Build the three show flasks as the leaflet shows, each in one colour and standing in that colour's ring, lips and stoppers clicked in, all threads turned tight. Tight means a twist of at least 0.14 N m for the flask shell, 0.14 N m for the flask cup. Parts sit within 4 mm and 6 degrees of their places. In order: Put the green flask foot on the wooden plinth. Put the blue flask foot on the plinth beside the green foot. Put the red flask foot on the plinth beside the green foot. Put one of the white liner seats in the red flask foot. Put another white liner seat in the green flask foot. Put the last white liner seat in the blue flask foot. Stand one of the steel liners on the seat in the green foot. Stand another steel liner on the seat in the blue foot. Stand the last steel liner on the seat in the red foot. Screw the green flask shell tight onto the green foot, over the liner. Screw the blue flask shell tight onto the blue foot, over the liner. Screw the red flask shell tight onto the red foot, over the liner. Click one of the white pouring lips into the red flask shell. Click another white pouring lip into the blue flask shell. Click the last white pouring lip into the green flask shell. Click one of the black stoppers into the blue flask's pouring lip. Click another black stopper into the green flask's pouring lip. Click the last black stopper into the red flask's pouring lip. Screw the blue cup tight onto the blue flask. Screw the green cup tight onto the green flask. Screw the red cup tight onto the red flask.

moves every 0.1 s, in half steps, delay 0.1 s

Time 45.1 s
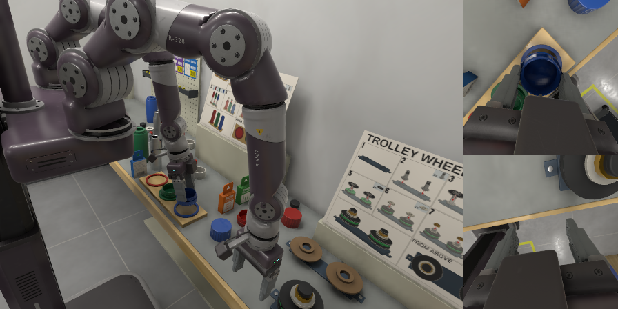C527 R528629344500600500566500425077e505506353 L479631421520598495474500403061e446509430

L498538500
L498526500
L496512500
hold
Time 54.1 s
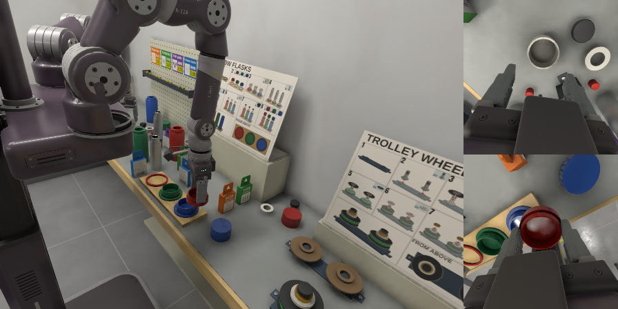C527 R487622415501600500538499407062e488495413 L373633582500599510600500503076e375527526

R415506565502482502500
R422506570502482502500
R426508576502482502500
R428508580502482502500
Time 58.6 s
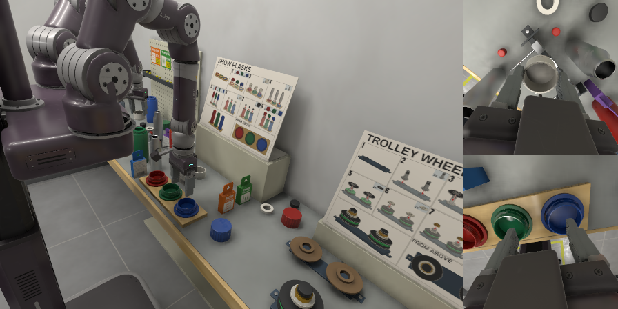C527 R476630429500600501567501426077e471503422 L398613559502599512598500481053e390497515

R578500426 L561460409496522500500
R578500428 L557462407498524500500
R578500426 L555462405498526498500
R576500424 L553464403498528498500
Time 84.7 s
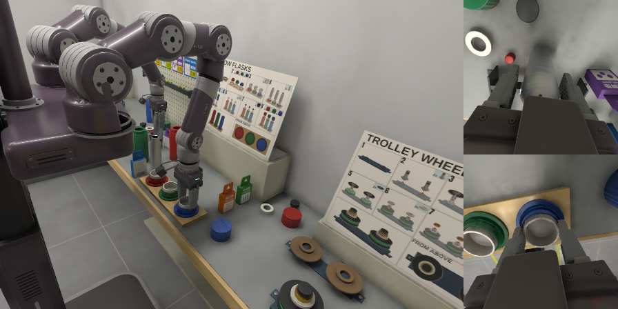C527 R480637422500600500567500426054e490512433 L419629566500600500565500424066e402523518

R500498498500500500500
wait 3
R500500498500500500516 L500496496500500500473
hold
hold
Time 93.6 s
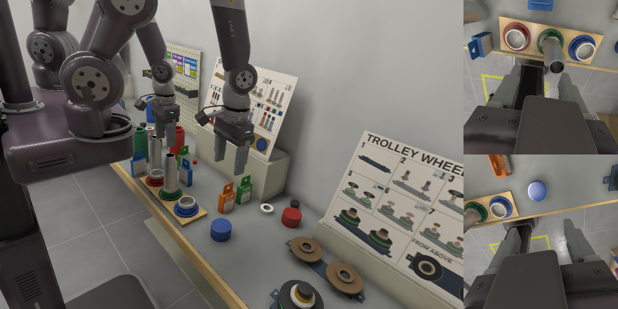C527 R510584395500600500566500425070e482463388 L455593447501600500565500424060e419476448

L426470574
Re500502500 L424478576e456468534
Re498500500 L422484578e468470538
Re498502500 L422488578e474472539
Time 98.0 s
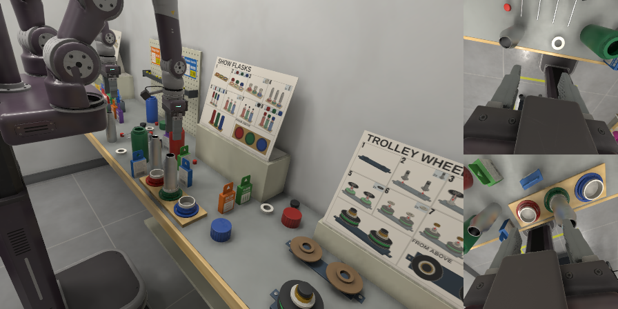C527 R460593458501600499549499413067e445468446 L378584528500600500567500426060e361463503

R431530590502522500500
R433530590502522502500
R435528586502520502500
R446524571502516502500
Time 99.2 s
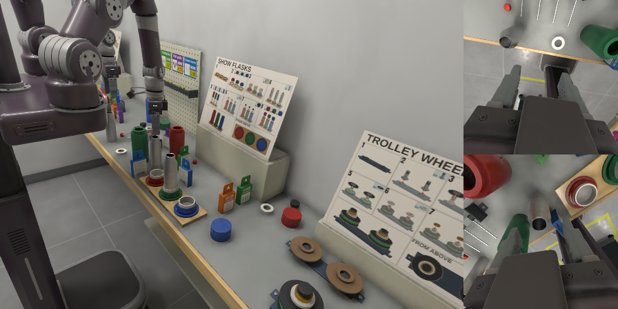C527 R437604489500600500527500404067e430480469 L378584528500600500567500426060e361463503

R500498496
R502498496
hold
hold
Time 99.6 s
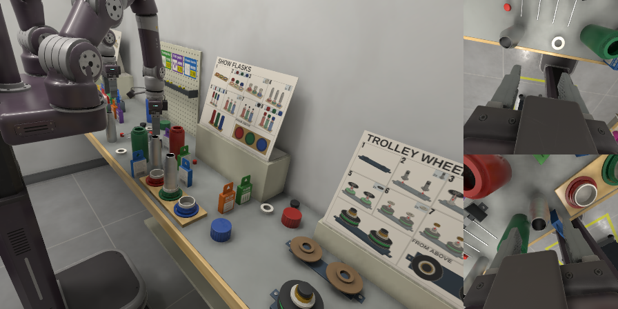C527 R437603489500600500527500404067e430480469 L378584528500600500567500426060e361463503

hold
R498528498
R498560498
R496586498
R496596500
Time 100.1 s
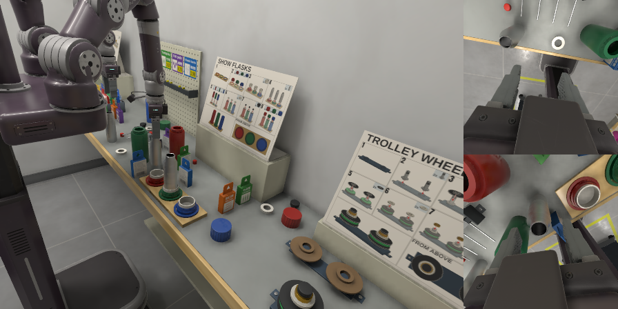C527 R437610489500600500527500404067e431485472 L378584528500600500567500426060e361463503

R496586500
R496564498
R498534496
hold
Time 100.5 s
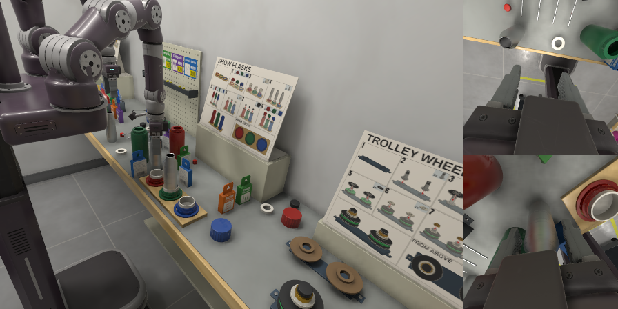C527 R437627490500600499527499404067e433501480 L378584528500600500567500426060e361463503

hold
hold
R500498498500500500473 L500498498500500500507
hold
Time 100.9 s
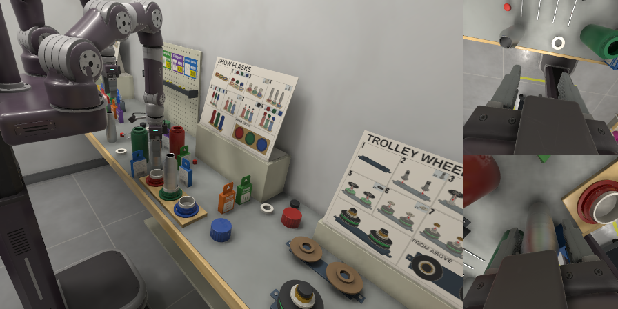C527 R436629489500600500527500404067e433502480 L378584528500600500567500426060e361463503

hold
hold
R500494496 L498500498
R508472494 L489514511
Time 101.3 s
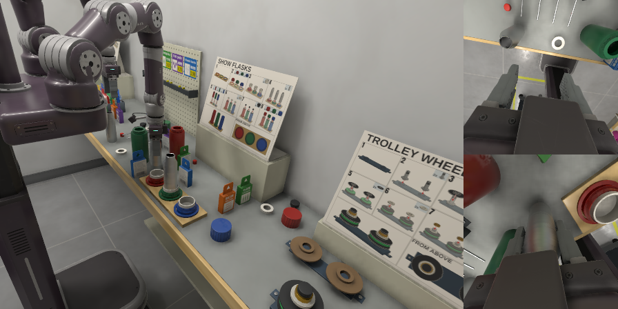C527 R436629489500600500527500404047e433502480 L378584528500600500567500426067e361463503

R515446489500498500490 L479528523
R533426478500494500500 L470544538
R548418465500492500500 L462556546
R558420455500490500500 L459560548
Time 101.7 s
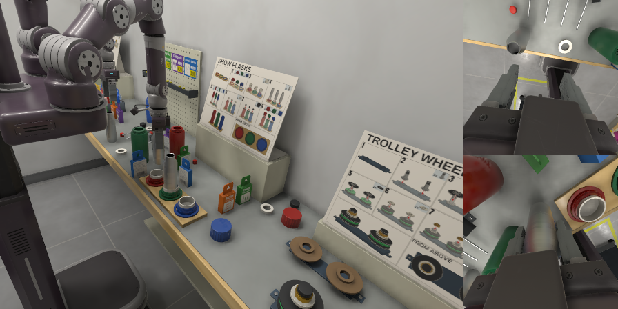C527 R442617486500600500530500405047e435493475 L374591535500600499567499426067e362467510

R561422449498490500500 L460556544502498500500
R561424445498488500500 L468544536
R561426441498488500500 L475532525
R559426439500488500500 L487516513
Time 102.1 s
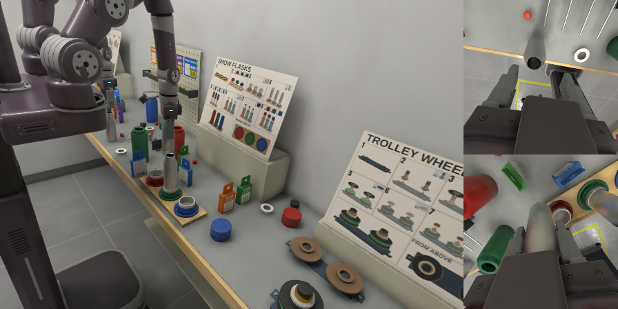C527 R454601476500600501537500407047e442478461 L367602544501600499567499426067e360477524

R557426435500488500500
R552430427498488500500
R550436423498488500500
R546444421498488500500
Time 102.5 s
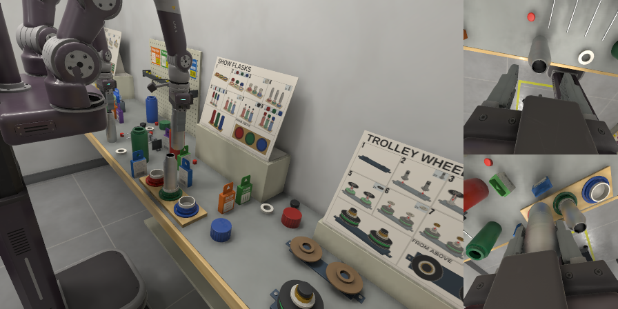C527 R466586462500600501545501411047e444467444 L366603545500600500567500426067e359479526

R542456422498488498500
R536470422498488498500
R530486424498488500500
R524504429498490500500
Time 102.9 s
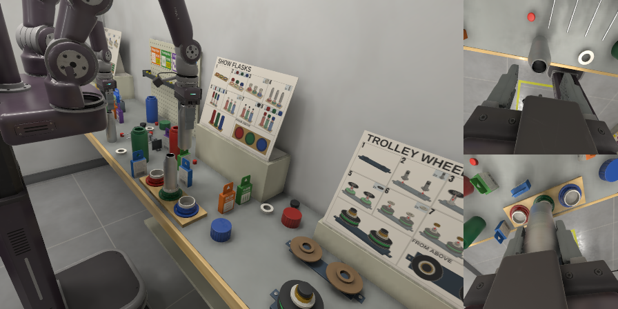C527 R474578446500600501553501415047e443461431 L366603545500600500568500426067e360479526

R520520433498490500500
R516544435498490498500
R514564433500490498500 L498500498
R510578435500492500500
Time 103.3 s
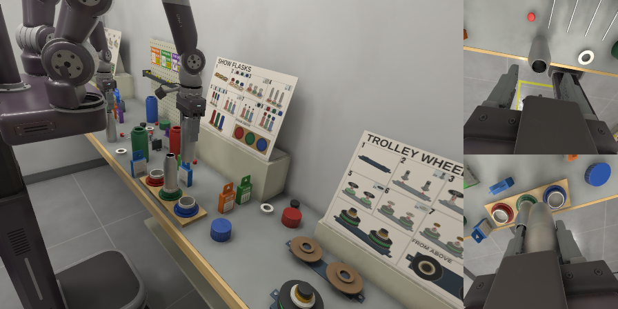C527 R479585433500600500559500419047e450463424 L366603545500600500568500426067e360479526

R507582442498494500500
R504574458498494498500
R499558476
R497530490
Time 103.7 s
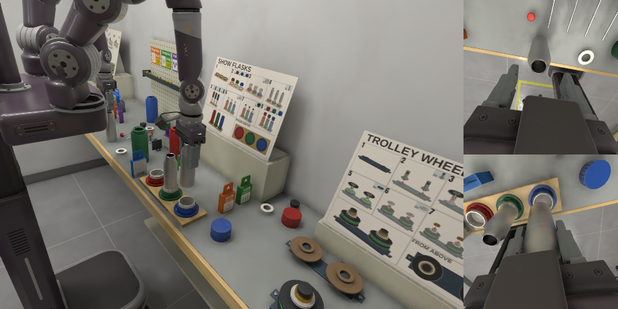C527 R480601422500600500563500422047e464475420 L366603545500600500568500426067e359479526

hold
R498498498
hold
R500502498 L498502498
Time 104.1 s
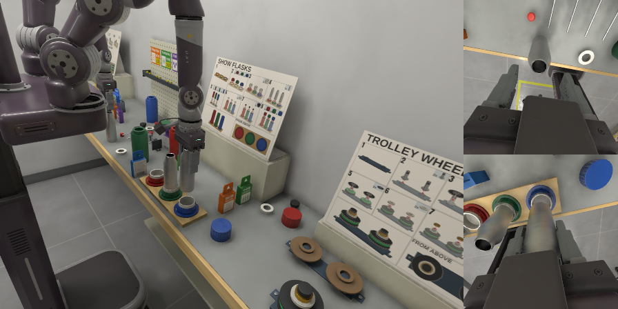C527 R480604422500600500563500422047e467478420 L365604545500600500568500426067e359479526

R502524496 L500526500
R504546496 L498556500
R502554496e546550503 L498584502e507536522
R500550498 L498598502e514590539
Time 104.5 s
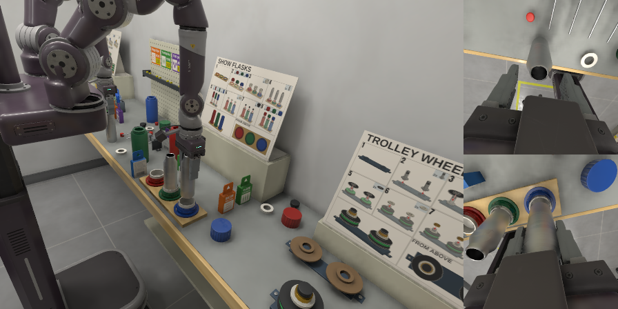C527 R481611421500600500563500422047e470483420 L365612545500600500567500426067e361484530

R498542498 L498588500
R496534500 L496564500
R496526498 L496530498502500500500
R496524498 L496510498
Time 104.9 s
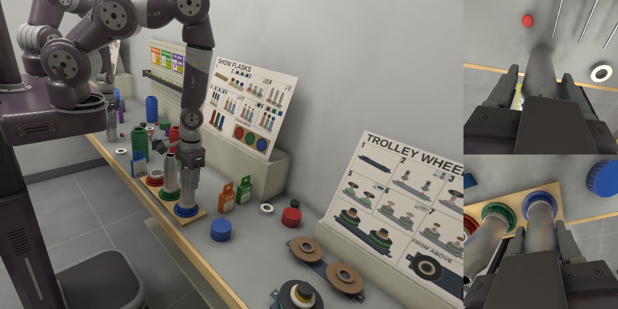C527 R481620421500600500563500422047e477492420 L365628545500600500567500426067e363501537

Re508514502 L498500498e497504488
Le497502486
hold
hold
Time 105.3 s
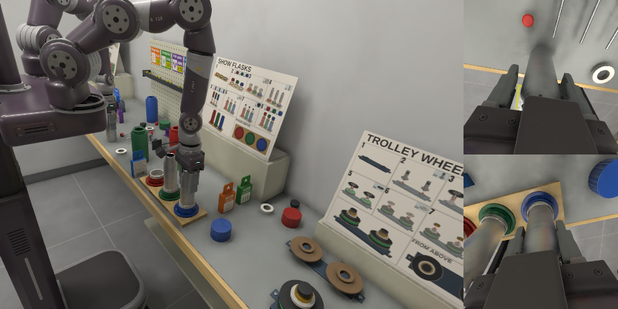C527 R481622421500600500563500422047e478495421 L365629545500600500568500426067e362502536

R500502498500500500514 L500498500500500500471
hold
R498502498 L498498498
hold
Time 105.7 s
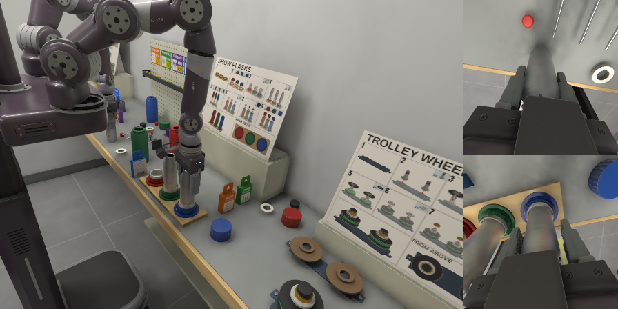C527 R481622421500600500563500422061e478495421 L365629545500600500567500426047e362502536

R498492500 L498494498
R498468500 L498468498e493476476
R498440500 L500440498
R500414496 L507418490
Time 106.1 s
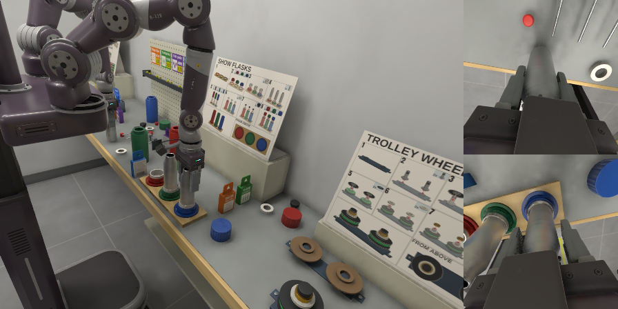C527 R481618421500600500563500422061e477493420 L365624545500600500568500426047e362500534

R500400494 L517410477500502500500
R501404484 L530412464500504500500
R502424470500498502500 L543420452498506500500
R505458452500496502500 L557432439498506500500
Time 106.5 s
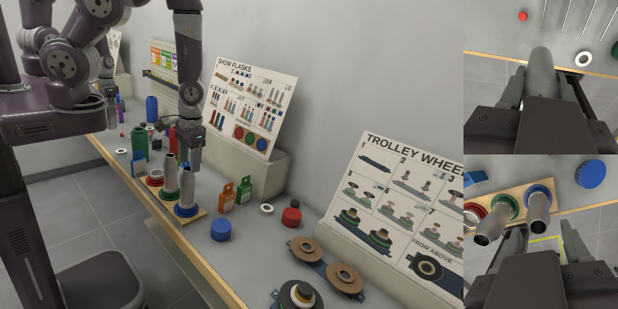C527 R481599419501600500563499422061e466475418 L370607540500600501566501425047e362484523

R509492437500496502500 L564438428498506498500
R510528425500496500500 L568442424498508498500
R510554421500496500500 L570444422498508498500
R508578431500496500500 L572450422498508498500
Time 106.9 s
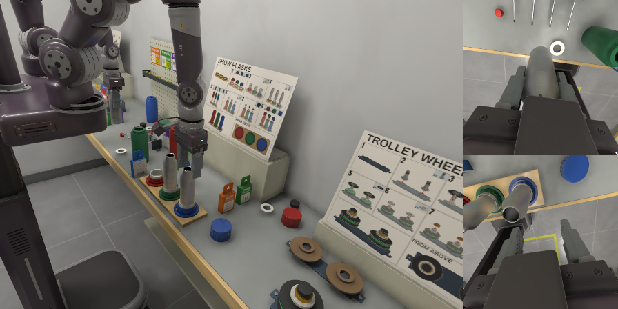C527 R483600406500600500566500425061e464474408 L384594525500600501562501422047e366473507

R505588446e534548468 L574454422496508498500e534460458
R502580462e540574462 L574462420496508498500e538470464
R501560476e531558472 L574474418496508500500
R499532488500498498500e517534485 L577482416498508498500
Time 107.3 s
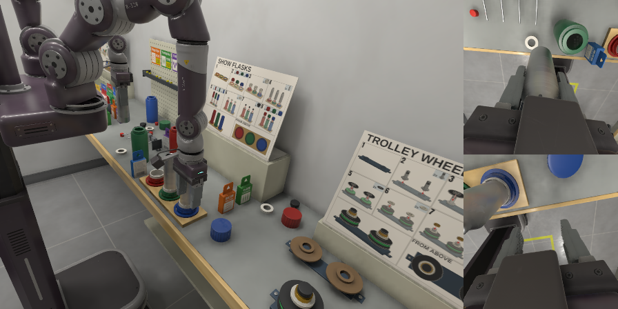C527 R484616395499600500567501425061e473488398 L399585509500600501558501419047e371466496

R498510496e504512498 L577492414498508498500
Re498502500 L577500414496508498500
L577512416496508498500
L575522416498508498500
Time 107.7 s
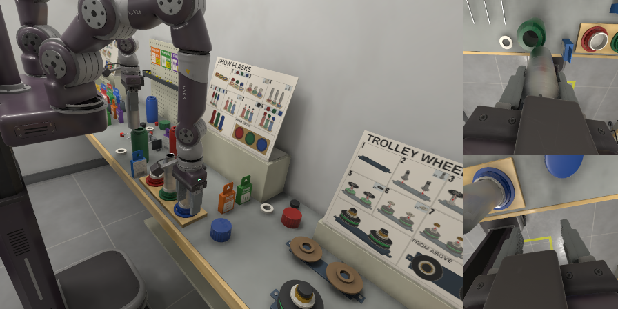C527 R485619394500600500567500426061e475492396 L416584491499600501553501415047e379467487

L575528416498508498500
L576532418498508498500
L574536418498508498500
R496498500 L570544422498508498500
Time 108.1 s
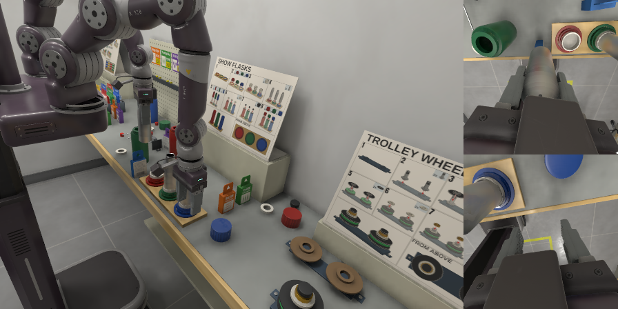C527 R485619394500600500567500426061e475492396 L432591474499600501548502412047e392474478

L562552430498508496500
L541554452
L523546473
L507528490
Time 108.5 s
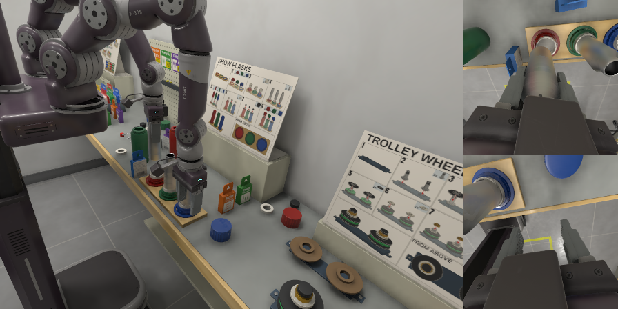C527 R485619394500600500567500426061e475492396 L443601461500600501544501410047e403486470

hold
hold
hold
hold
hold
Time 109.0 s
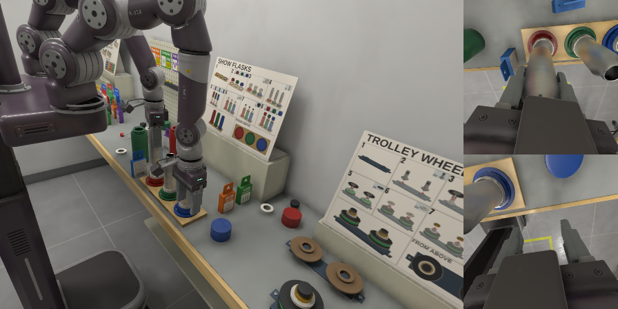C527 R485619394500600500567500426061e475492396 L444604461501600500544500410047e405489469

hold
R496498502
hold
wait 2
L502516496
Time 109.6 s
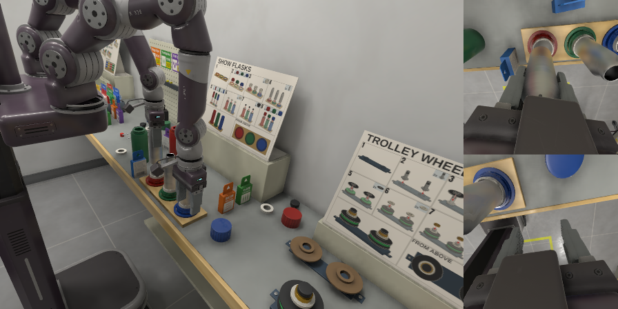C527 R484619395500600500567500426061e475492397 L444604461501600500544500410047e405489469

L504536492
L502546494
L500546498
L498538500
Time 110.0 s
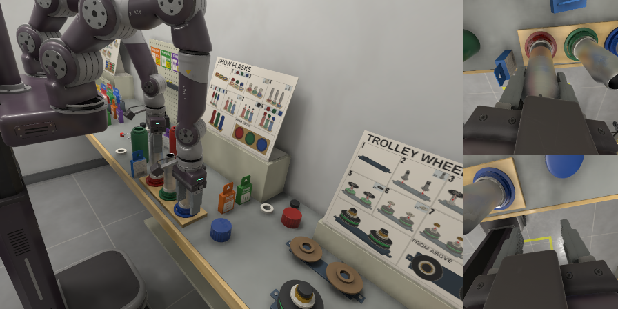C527 R484619395500600500567500426061e475492397 L445610459500600500544500410047e408494468

L496530500
L496526500
L496526500
L498522500
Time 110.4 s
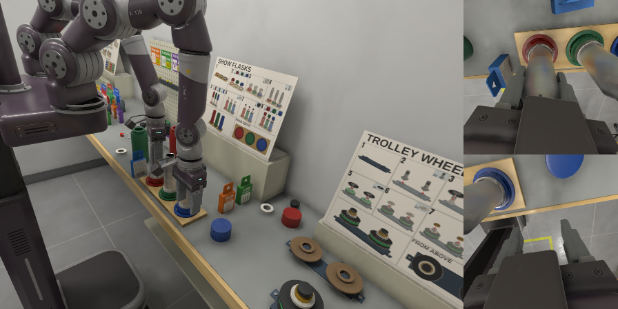C527 R484619395500600500567500426061e475492397 L445618459500600500544500410047e410500467

L496518500
hold
L496504500
hold
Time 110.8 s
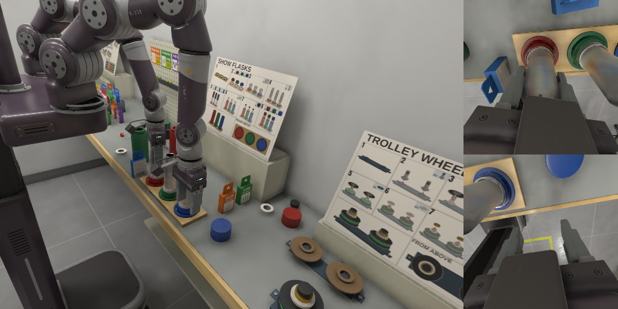C527 R484619395500600500567500426061e475492397 L445621459501600500544500410047e412503467

hold
L498498500
hold
hold
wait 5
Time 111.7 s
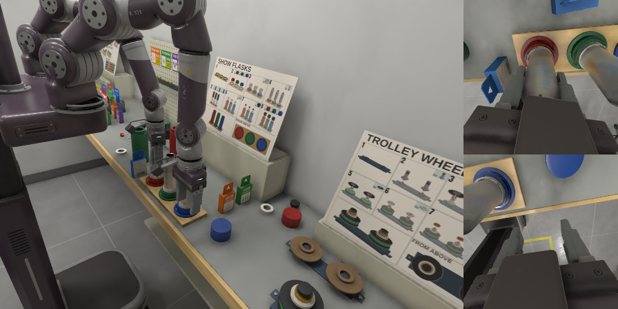C527 R484619395500600500567500426061e475492397 L445621459501600500544500410047e411503467

R498498500500500500529 L498498500500500500540
L498498500500500500540
L498498500500500500532
hold
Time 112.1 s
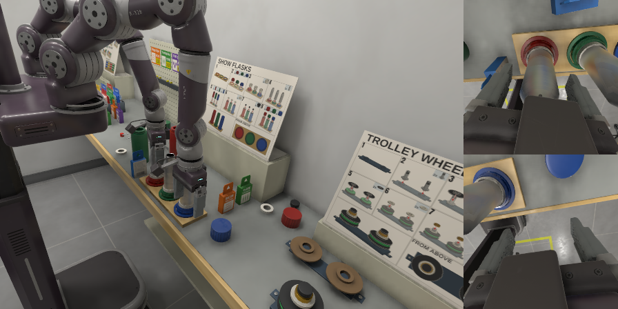C527 R485619395500600500567500426090e475492397 L445621459500600500544500410087e412503467

R496492502 L496492500
R489470511500494498500 L496468500
R481446523500490498500 L496442502
R470430542500484500500e456436538 L493418510
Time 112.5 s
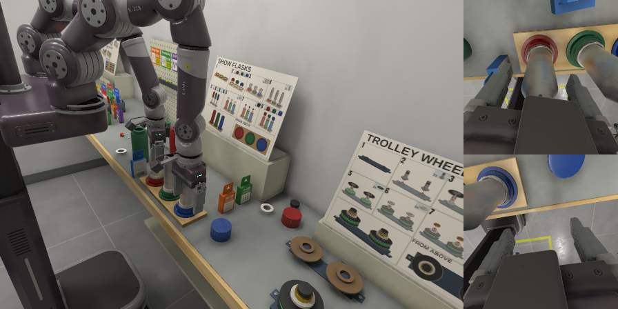C527 R484615396501600500569499428090e474490398 L445617459500600500544500410087e411501467

R463428554500478500500 L489410519
R457438562500474500500 L484420535500502498500
R456452569500472502500 L479438551502502498500
R450468577500468502500 L472462572504500496500
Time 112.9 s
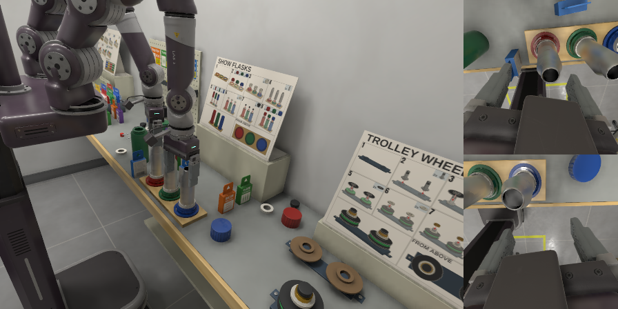C527 R476602408501600500580499440090e464477407 L443601465502600500544499410087e403487471

R445478585500464502500 L467476590504498496500
R441486589500462500500 L462486602504496494500
R439490591500462500500 L458492608506494494500
R439494591500462500500 L454496611506494494500
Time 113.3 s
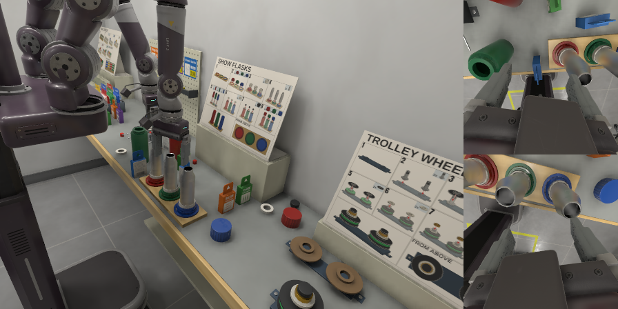C527 R465598426501600500592499462090e457472422 L436596484506600502545499411087e397480481

R441498591500462500500 L456498611506492494500
R441500591500460502500 L456498611506490494500
R441502591500460502500 L456500611506490494500
R441504593500460500500 L456500611506490494500
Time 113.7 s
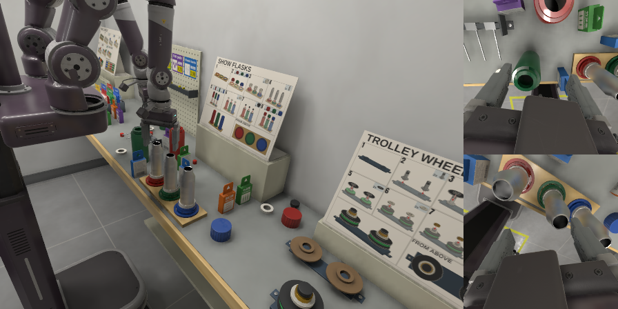C527 R452598445500600500599500489090e449471440 L427596507511599505551499414087e391477493

R441504593502462500500 L456502613508490494500
R443502595502462500500 L456502613508490494500
R445500597502460500500 L458502612508492494500
R445502597500460500500 L458502612508492494500
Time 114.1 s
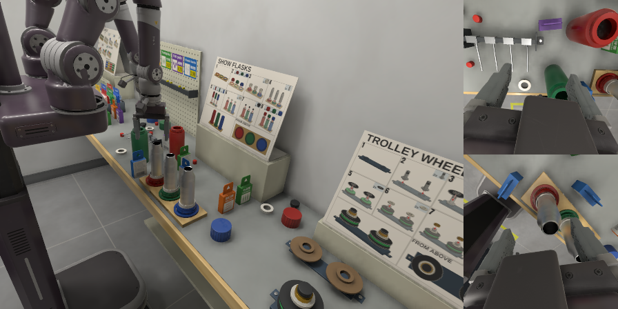C527 R440600464500600500599500516090e437473455 L419597530515598509556499417087e386477506

R443504597500462500500 L456504613506494494500
R439506595502462500500 L454506615506496494500
R439508593502460502500 L454508613508498494500
R439508593502460502500 L456506611508498494500
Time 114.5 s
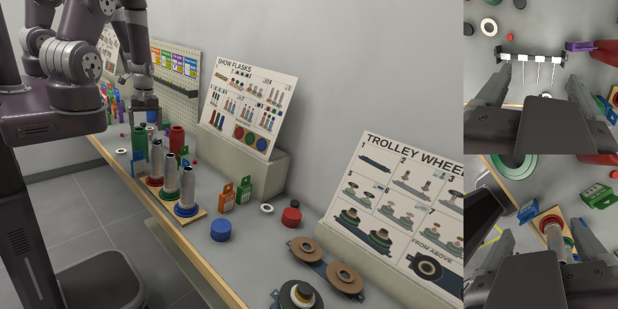C527 R428601485501600500590499543090e424476465 L410598553520597513559499419087e377481517

R443508587502464502500 L458506608508500494500
R454506573502470502500 L458506608508502494500
R467506552502478502500 L458506608508504494500
R481502527 L458504608508506494500
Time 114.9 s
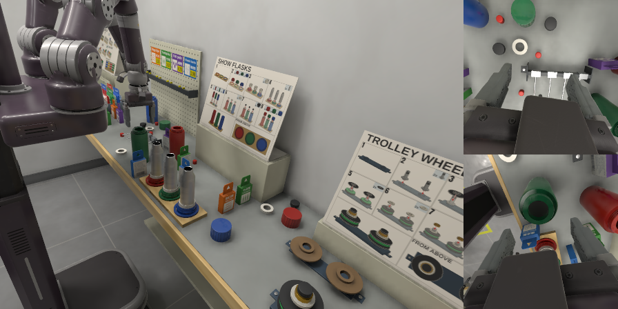C527 R417603501501600500577500563090e415482472 L402599576525596516558499418087e369488527

L458504608508508494500
L460504608508508494500
L460504608508510494500
L460504608506512494500
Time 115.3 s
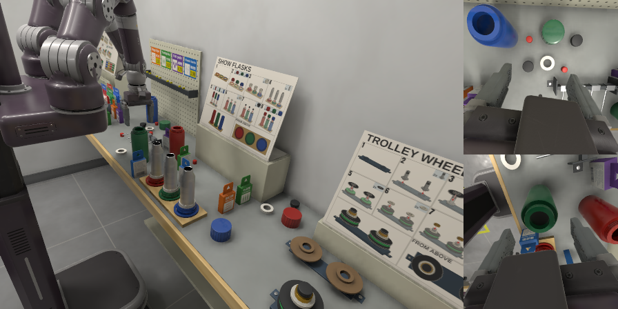C527 R416603504500600500576500566090e413483473 L393601599530594518553499415087e363498538

R500500498 L462504604506512494500
L467504586506510494500
L475504559506508496500
L488500529
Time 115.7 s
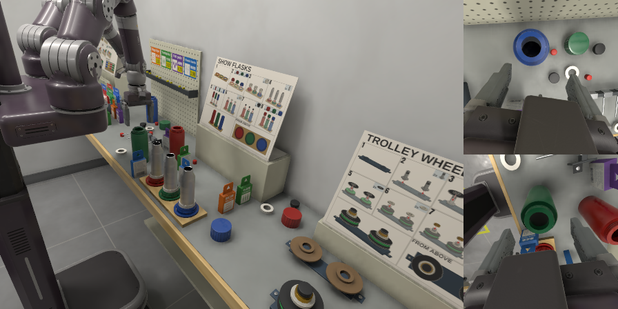C527 R416603504500600500576500565090e413483473 L386602619536592517545499411087e357511550

L496498508
hold
hold
hold
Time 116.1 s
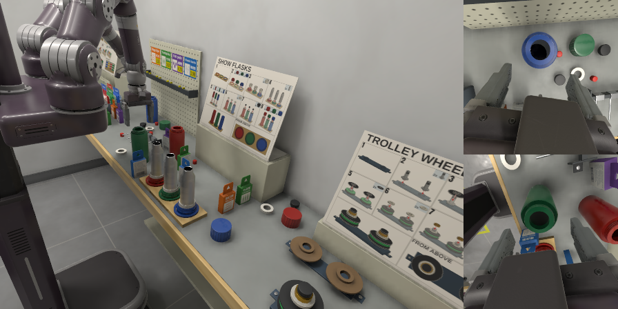C527 R416603503500600500576500565090e414483473 L385602622536591518544500410087e355514552

hold
L500496496
R502498496
hold
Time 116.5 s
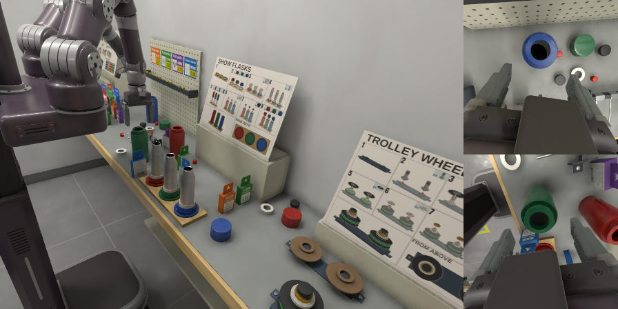C527 R416603504500600500576500565090e413483473 L385602622536591518545500410087e355514552

hold
hold
R498526498
R496556498
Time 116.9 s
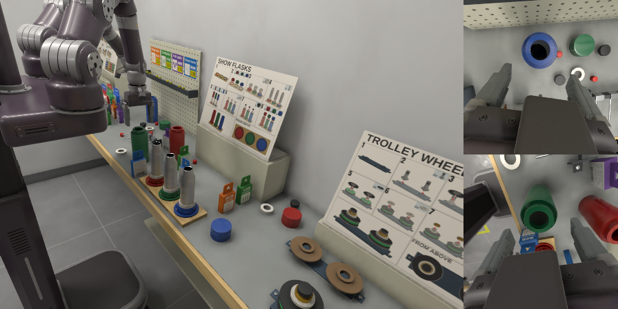C527 R416604504500600500576500565090e414483473 L385602622536591518545500410087e355514552

R494584498
R494594500
R494582498
R496560498
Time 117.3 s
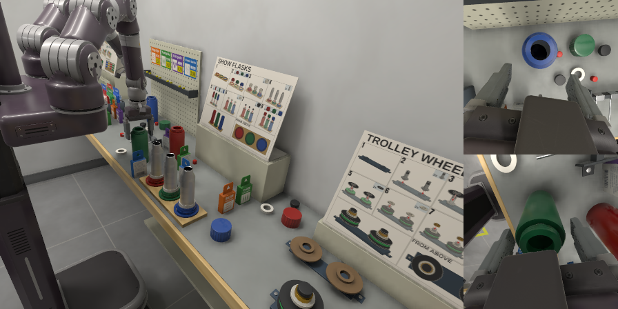C527 R415621504500600499576500565090e413496481 L385602622536591518545500411087e355514552

R498532498
hold
hold
hold
